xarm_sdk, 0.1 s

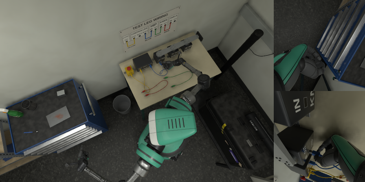R 389 -598 45, 89 44 -5, -2 -7 -100, 1, tips 18 35 124, 16 58 125, 7 45 62, -10 43 56, -22 42 51. L 519 457 194, 64 -63 -45, 6 -54 84, 13, tips 15 -27 124, 15 -67 125, 6 -43 74, -10 -40 66, -22 -39 60. Base. Camera 75 167 1620, 22 -23 -95, -84 -54 -6
right.set_servo_cartesian([388.8, -597.5, 45.2, -92.9, -3.0, -63.4])
right.set_gripper_position(12)
right.move_thumb(17.5, 35.3, 123.8)
right.move_index(15.9, 58.1, 125.3)
right.move_middle(6.8, 45.0, 62.1)
right.move_ring(-9.9, 43.3, 55.8)
right.move_little(-21.7, 41.8, 51.0)
left.set_servo_cartesian([518.7, 457.4, 193.6, 118.3, -18.1, 35.9])
left.set_gripper_position(112)
left.move_thumb(15.1, -27.4, 123.8)
left.move_index(15.0, -66.6, 125.5)
left.move_middle(6.5, -43.5, 73.8)
left.move_ring(-10.0, -40.0, 65.9)
left.move_little(-21.6, -38.9, 59.8)
base.move(0.0, 0.0, 0.0)

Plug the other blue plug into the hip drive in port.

right.set_servo_cartesian([392.5, -599.9, 46.1, -92.9, -3.0, -63.4])
right.set_gripper_position(0)
right.move_thumb(17.7, 45.3, 120.6)
right.move_index(17.8, 47.1, 121.3)
right.move_middle(6.8, 45.0, 62.0)
right.move_ring(-10.0, 43.6, 55.7)
right.move_little(-21.1, 41.2, 51.3)
left.set_servo_cartesian([518.8, 457.5, 193.5, 118.3, -18.0, 35.9])
left.move_thumb(14.6, -27.3, 123.8)
left.move_index(14.8, -66.3, 125.4)
left.move_middle(6.4, -43.6, 74.0)
left.move_ring(-10.0, -40.1, 66.1)
left.move_little(-21.4, -38.9, 59.8)
